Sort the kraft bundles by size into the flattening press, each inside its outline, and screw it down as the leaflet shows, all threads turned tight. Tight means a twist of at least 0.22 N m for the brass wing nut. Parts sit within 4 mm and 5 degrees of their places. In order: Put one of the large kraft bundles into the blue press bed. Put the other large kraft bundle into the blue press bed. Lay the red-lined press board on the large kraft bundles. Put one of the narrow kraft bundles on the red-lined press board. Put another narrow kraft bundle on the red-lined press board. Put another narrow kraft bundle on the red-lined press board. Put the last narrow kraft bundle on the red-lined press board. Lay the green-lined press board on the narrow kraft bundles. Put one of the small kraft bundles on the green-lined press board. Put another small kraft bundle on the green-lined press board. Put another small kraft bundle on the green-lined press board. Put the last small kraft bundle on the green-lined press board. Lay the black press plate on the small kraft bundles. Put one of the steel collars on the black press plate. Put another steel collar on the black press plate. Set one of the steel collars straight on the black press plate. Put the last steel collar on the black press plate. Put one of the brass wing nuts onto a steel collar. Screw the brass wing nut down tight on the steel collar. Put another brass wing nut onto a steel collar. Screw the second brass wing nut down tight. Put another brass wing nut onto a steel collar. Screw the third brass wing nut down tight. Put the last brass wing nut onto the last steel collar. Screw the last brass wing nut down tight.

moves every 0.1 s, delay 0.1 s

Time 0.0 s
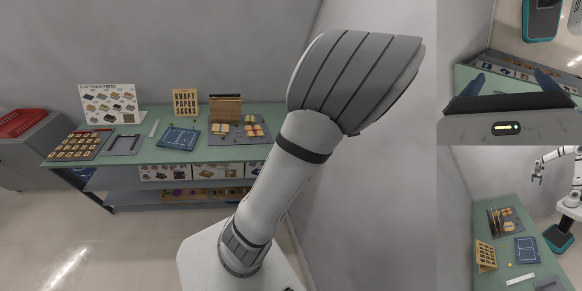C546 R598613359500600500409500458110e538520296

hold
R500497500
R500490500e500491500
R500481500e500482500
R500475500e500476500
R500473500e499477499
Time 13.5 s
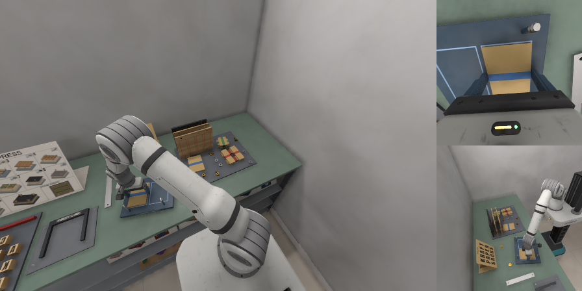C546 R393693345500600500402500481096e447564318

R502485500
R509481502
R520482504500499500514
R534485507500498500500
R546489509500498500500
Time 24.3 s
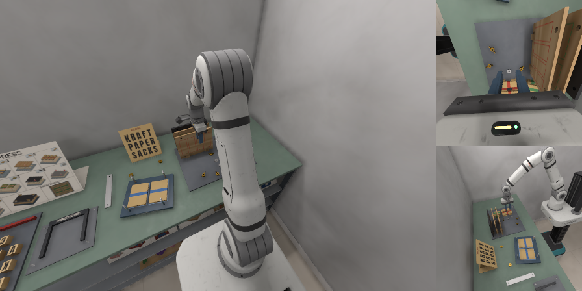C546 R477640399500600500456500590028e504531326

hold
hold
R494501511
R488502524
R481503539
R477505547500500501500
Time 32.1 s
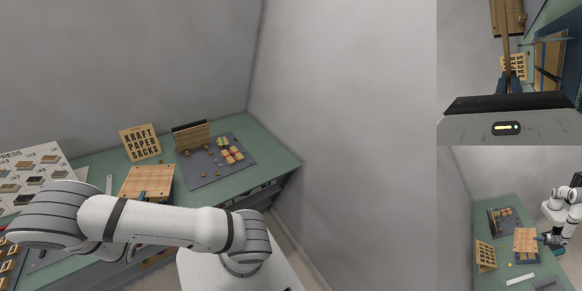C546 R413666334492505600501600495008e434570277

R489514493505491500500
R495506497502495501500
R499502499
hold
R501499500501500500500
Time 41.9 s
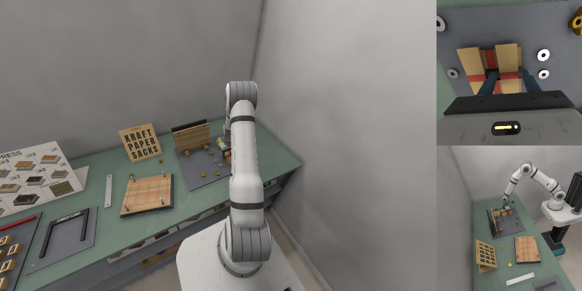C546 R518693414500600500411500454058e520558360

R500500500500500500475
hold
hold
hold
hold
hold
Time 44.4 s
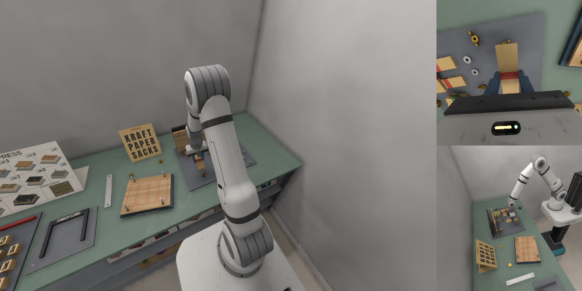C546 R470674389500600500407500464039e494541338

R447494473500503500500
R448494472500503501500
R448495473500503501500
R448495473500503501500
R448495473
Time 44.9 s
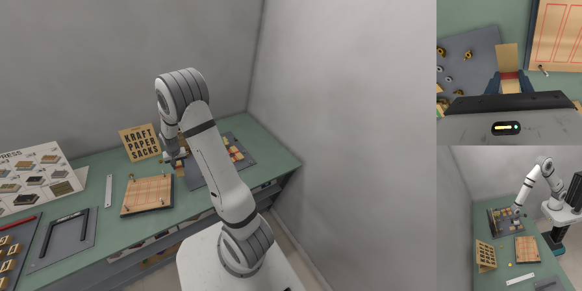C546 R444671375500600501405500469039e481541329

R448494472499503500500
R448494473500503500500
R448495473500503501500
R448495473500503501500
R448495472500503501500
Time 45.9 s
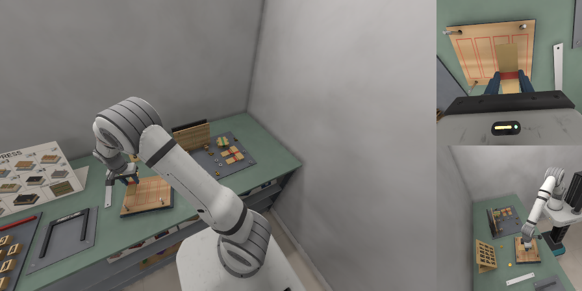C546 R391668347501600500402501479039e456551314

R492510496
R497504499
hold
hold
R501513500
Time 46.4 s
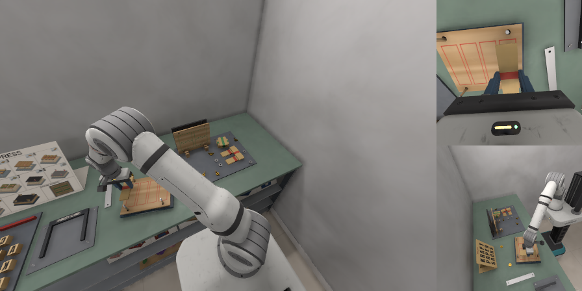C546 R386672344500600500402500481039e451555313

R501527499
R501535499
R499531499
R500524500
R500517500500500500510
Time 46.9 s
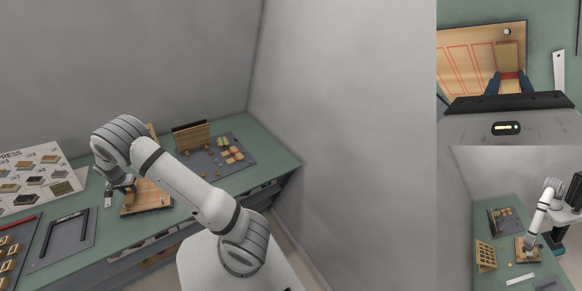C546 R386685344500600500402500481039e447561315

R500508500500500500505
hold
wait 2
R500500500
hold
hold
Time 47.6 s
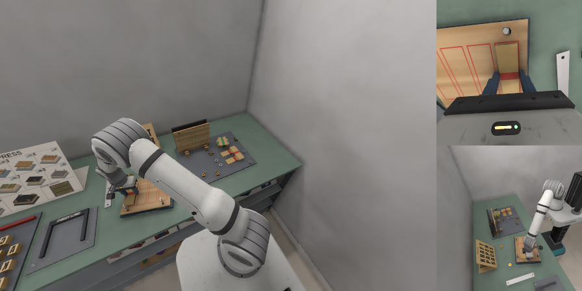C546 R386688344500600500402500481044e446564316

R500492500
R502485501
R512481503500499500500
R525484506500498500514
R539487510500498500500
R549491512500497500500
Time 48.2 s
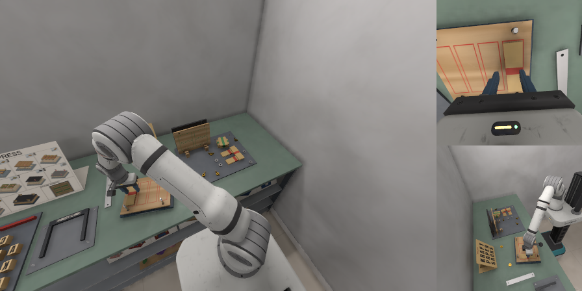C546 R390682345500600500402500479045e450558315

R555495514500497500500
R556497514500497500500
R555498514500498500500
R555498514500498500500
R556499514500497499500
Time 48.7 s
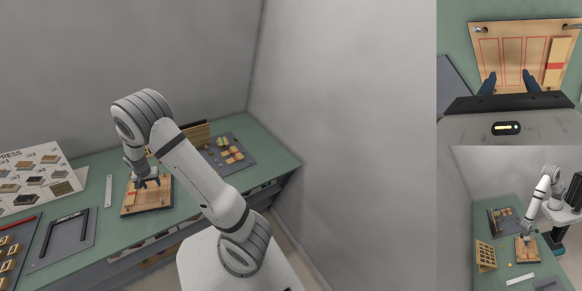C546 R417680352499600500403499475058e464547320

R556500514500497499500
R555500516500497499500
R554500517
R553500519500498499500
R553500521500497500500
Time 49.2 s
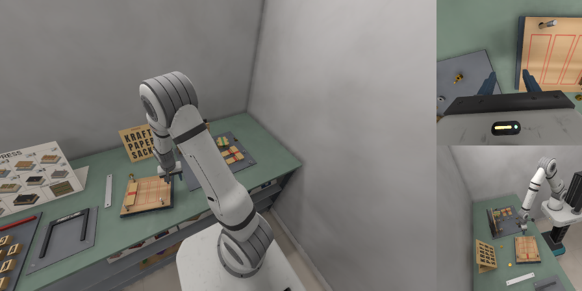C546 R445679360500600500405500470058e478541326

R552500523500497500500
R552500525500497499500
R550500527500497499500
R549500529
R548500531500498500500
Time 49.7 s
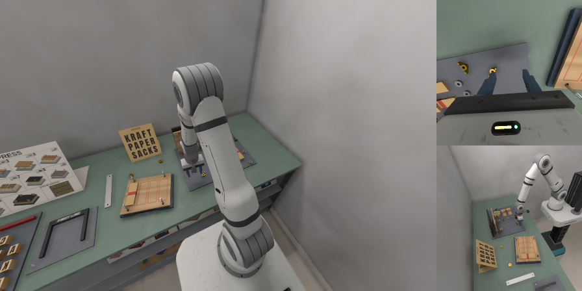C546 R471680372500600500406499465058e492539333

R547499532501497499500
R546500534501497499500
R545500535500497499500
R544500537
R543500538500498500500
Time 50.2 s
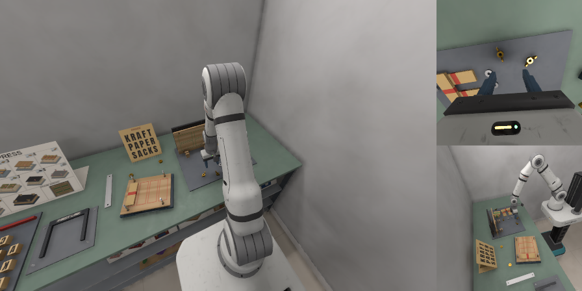C546 R495680388500600500408500461058e507541342

R543500538501497500500
R543500538501497499500
R543500537500497499500
R542500537
R542501537500498500500
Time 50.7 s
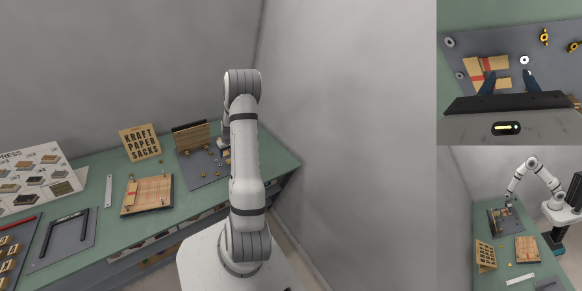C546 R517680407500600500410500457058e519547350

R539503534501497500500
R530506526
R519509517
R508507507500499499500
R502503502
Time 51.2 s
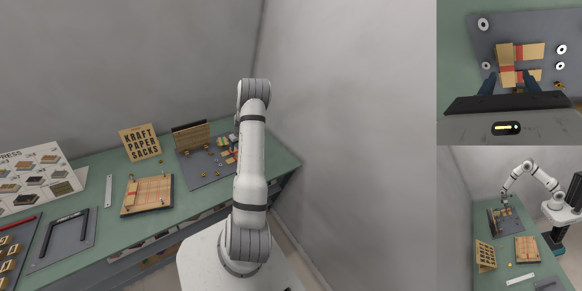C546 R534682422499600500411499454058e529556358

hold
hold
R500500500
R500504500
R500512500
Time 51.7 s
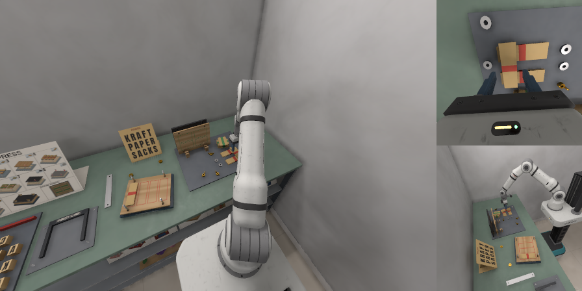C546 R534683423500600500412500453058e529557358

R500518500
R500520500
R500517500
R500513500
R500508500
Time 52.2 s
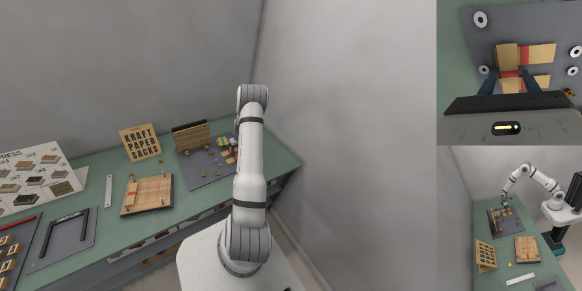C546 R534691422500600500412500453058e529561362

hold
hold
hold
R500500500500500500475
hold
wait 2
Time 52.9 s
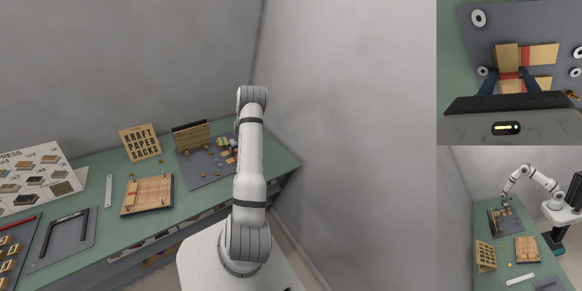C546 R534693423500600500412500453058e529563363

hold
hold
hold
R500500500500500500493
R500500500500500500504
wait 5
R500492500
R498484499
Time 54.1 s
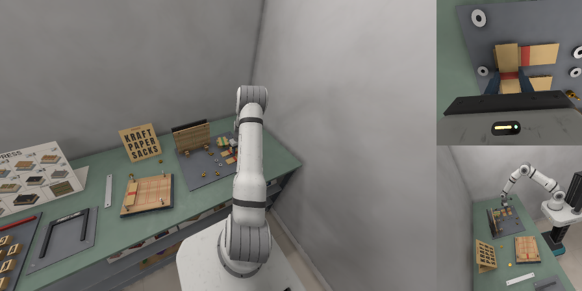C546 R534693423500600500412500453039e529563363

R489479493500501500500
R476479486500502500500
R462482478500503500500
R453485473500503500500
R449489471500503500500
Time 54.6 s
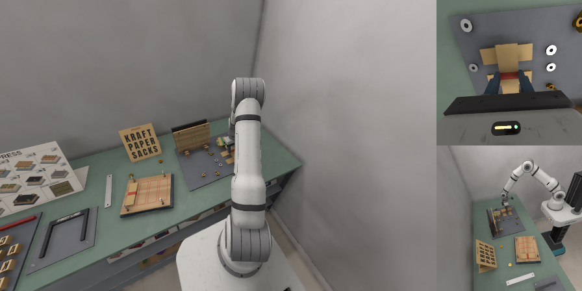C546 R523683416500600500410500456039e524554357

R448490471500503500500
R448492471499503501500
R448492470499503501500
R448493470500503501500
R448492470500503500500
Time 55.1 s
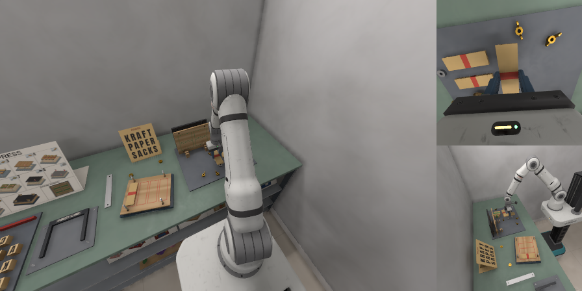C546 R497679402500600500408500461039e509546348

R448492470500503500500
R448493471499503500500
R448493471500503501500
R448493471500503501500
R448493470500503501500
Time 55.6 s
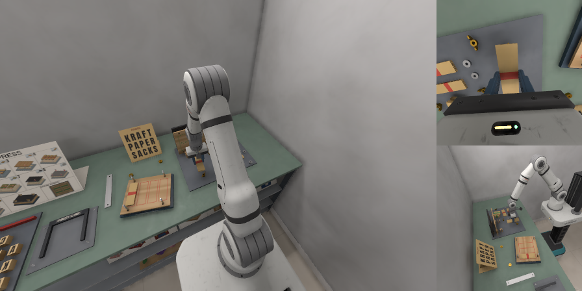C546 R468675385500600501406501467039e493541336

R448493471499503500500
R448493471499503500500
R448493471500503500500
R447493471500503501500
R447492471
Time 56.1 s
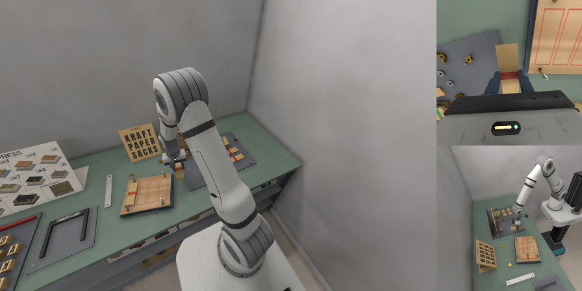C546 R444672372501600500404501471039e482540328

R448493471499502501500
R448493471500503500500
R448493471500504500500
R448494471500503500500
R449498472500503501500
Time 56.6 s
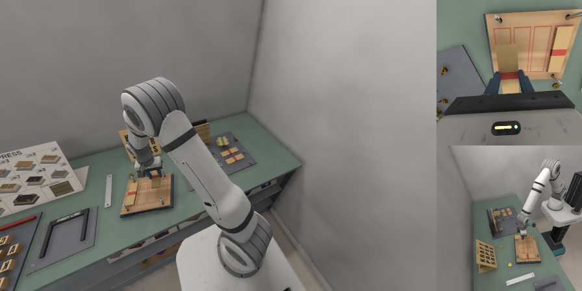C546 R417668357501600500403501476039e470542319

R452503474500503501500
R465510480
R479514488499502501500
R491511495
hold
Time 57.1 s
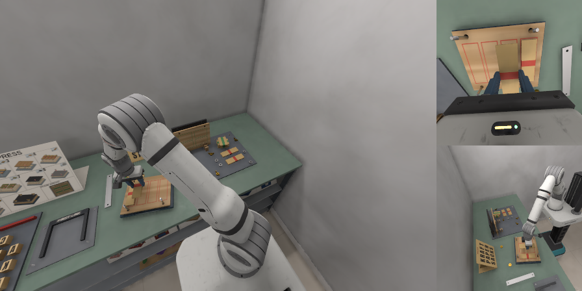C546 R399672347500600500402500480039e459548314

hold
hold
hold
R501513501
R501526501
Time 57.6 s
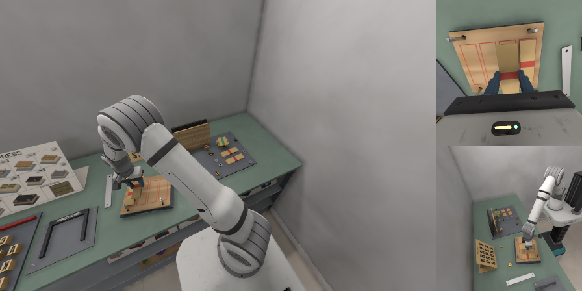C546 R399673347500600500402500481039e458549314

R501533501
R500530501
R500524500501499500500
R500517499501499500510
R500508499500500500505
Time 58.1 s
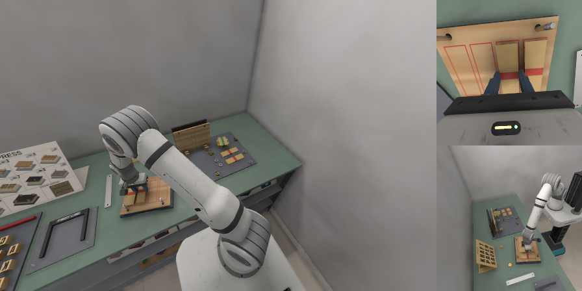C546 R399687347500600500402500480039e452557318

R501503500
hold
R500500500
hold
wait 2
R500492500
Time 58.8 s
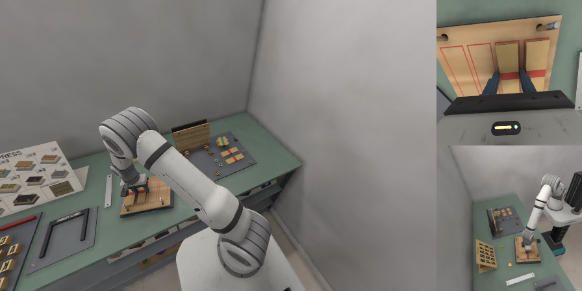C546 R399688347500600500402500480044e451558318

R501484500
R508477504500504500500
R517476508500509500500
R531479515500514500500
R543484520500515500514
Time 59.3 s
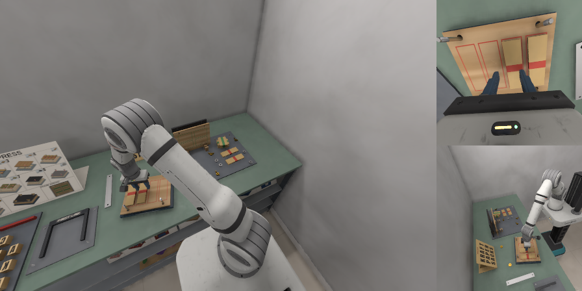C546 R404680349500600500401500488044e456553317

R551491524500515500500
R552496525500515500500
R551499525500515499500
R551500525500514499500
R552502524500513499500
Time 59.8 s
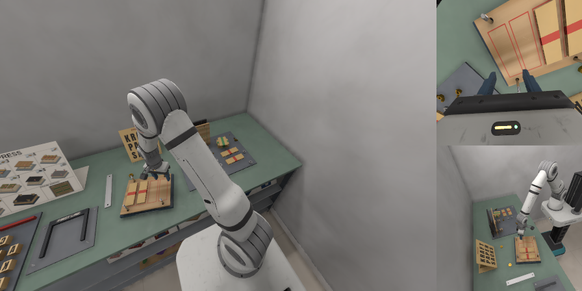C546 R429676361500600500401500515058e470544323

R552503524500513500500
R551503524501513499500
R551502525501513499500
R552503525500513499500
R552503525500514500500
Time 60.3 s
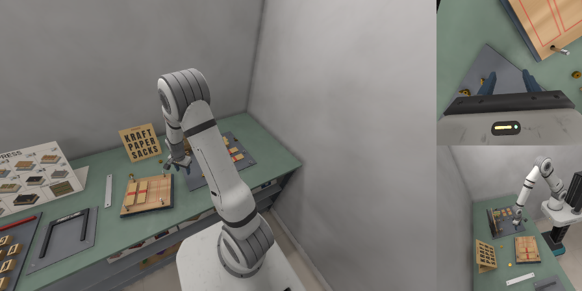C546 R455678374500600500407500537058e483541331

R551503525500514500500
R551503524500513499500
R551503524500513499500
R551503525501513499500
R551503525501513500500
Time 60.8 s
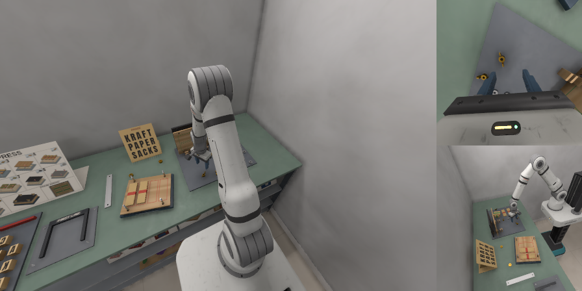C546 R481679386500600499418500558058e497542340

R552503525500513500500
R552503525500514499500
R551503525500514499500
R551503525500513499500
R551503525500513500500
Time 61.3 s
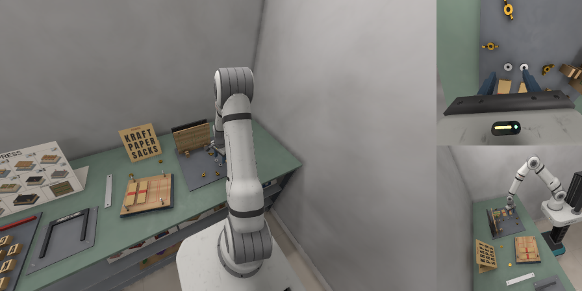C546 R507681399500600499434500575058e512545347

R550503524501513499500
R546505522501513499500
R535508517500510499500
R522511511500508500500
R510507505
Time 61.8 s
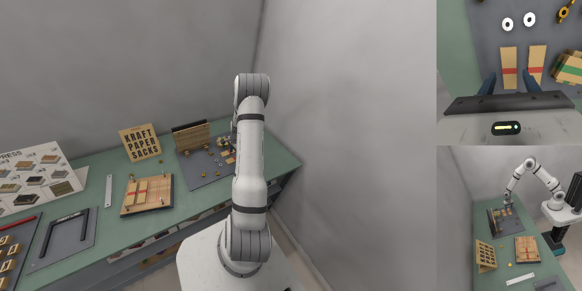C546 R529684410500600499451501587058e525550353

R503502501
hold
hold
hold
R500508500
R500516500
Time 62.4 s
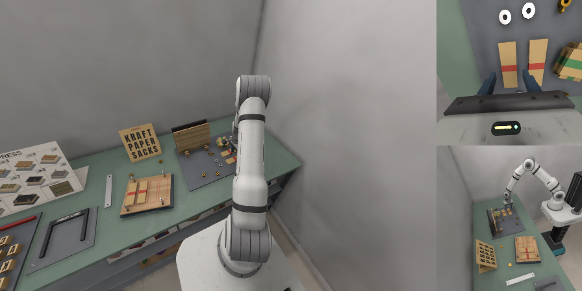C546 R530685411500600500453500588058e527552355

R500521500
R500519500
R500515499
R500511499
R500506500
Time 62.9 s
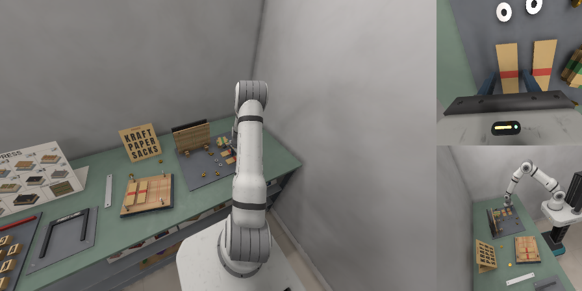C546 R530694410500600500453500588058e527557359

hold
hold
R500500499500501500475
hold
R500500500500500500500
hold
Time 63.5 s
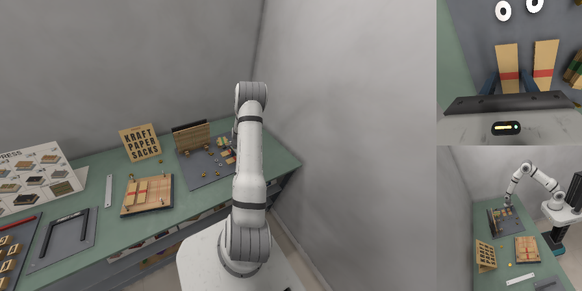C546 R530695410500600500454500589049e527558360

hold
hold
R500500500500500500493
R500500500500500500504
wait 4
R500492500
R498484499500499500500
R490479494500496500500
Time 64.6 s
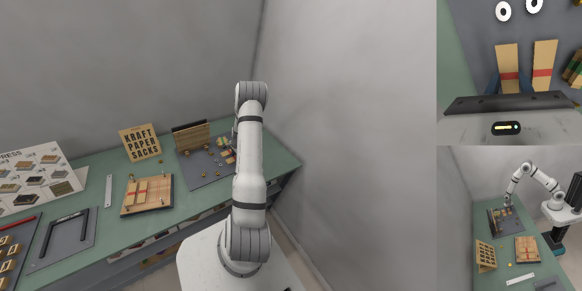C546 R530694410500600500453500589039e527558359

R480480489500492500500
R466482483500488500500
R456484478500485500500
R451486474500484500500
R451488474500484500500
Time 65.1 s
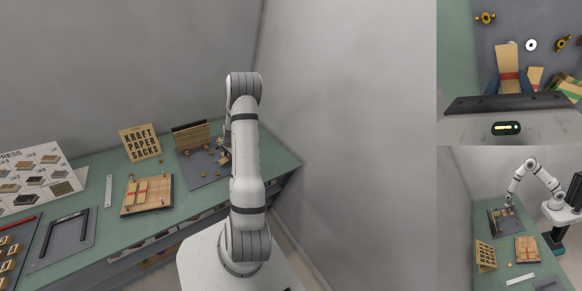C546 R516685403501600500438500579039e519549352

R451489474499485500500
R450490474499486501500
R450490474500486501500
R450491474500486501500
R450491474500485500500
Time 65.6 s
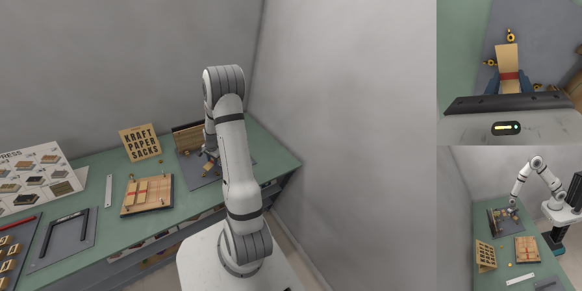C546 R490679390501600501420500560039e505542343

R450492474499485500500
R450491474499486500500
R450491474499486501500
R450491474500486501500
R450491475500485501500
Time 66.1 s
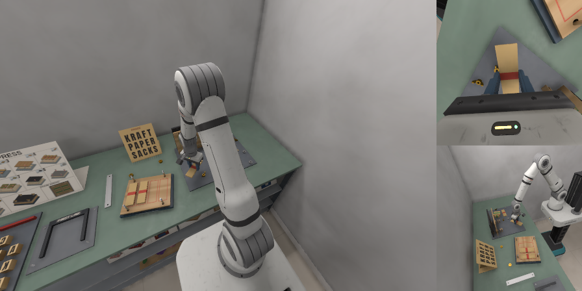C546 R465675376501600500407501538039e492539333

R450491475500485500500
R450491474500486500500
R450491474500486501500
R450491474499486501500
R450492475499485500500
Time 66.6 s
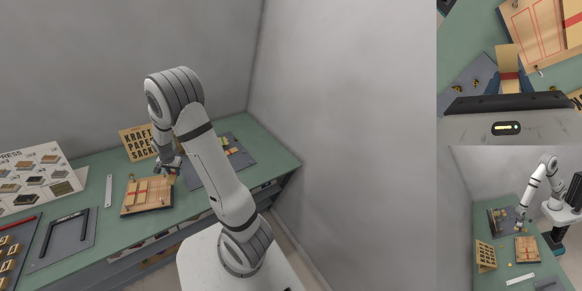C546 R437670362500600501401500511039e478538322

R450493475500485500500
R451497475500485501500
R455501476500485501500
R467509483499487500500
R481513491500490500500
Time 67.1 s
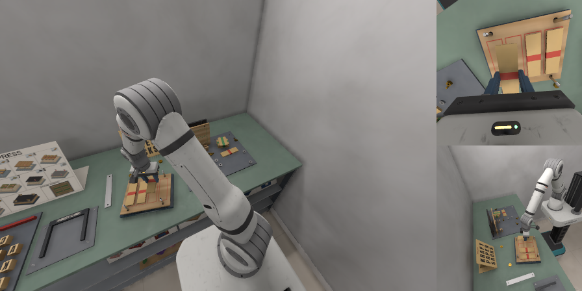C546 R415669351501600501401501487039e469541316

R493510497
R499503499500498501500
hold
hold
R500500501
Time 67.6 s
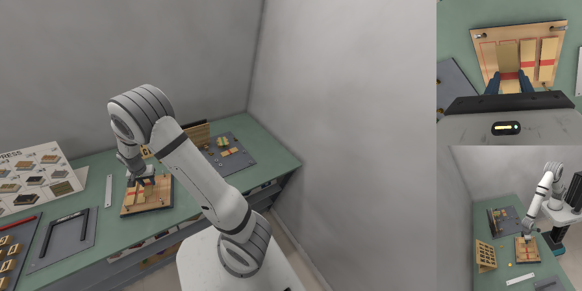C546 R412672349500600500402500480039e465544316

R500507500
R500520500500501500500
R500530500
R500533501
R500527500
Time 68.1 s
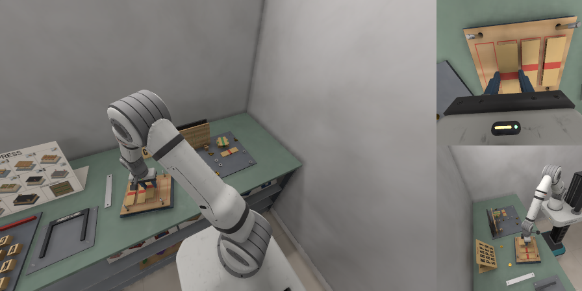C546 R412681349500600500402500481039e461548318

R501520500
R500512500500500500510
R500506500500500500505
hold
hold
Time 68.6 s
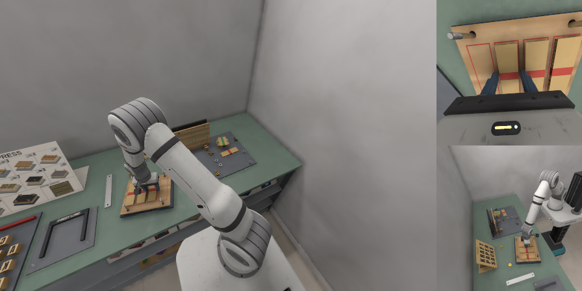C546 R412689350500600500402500481045e457554321

hold
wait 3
R500492500
R501483500500501500500
R505474503500505500500
R512470507500509500500
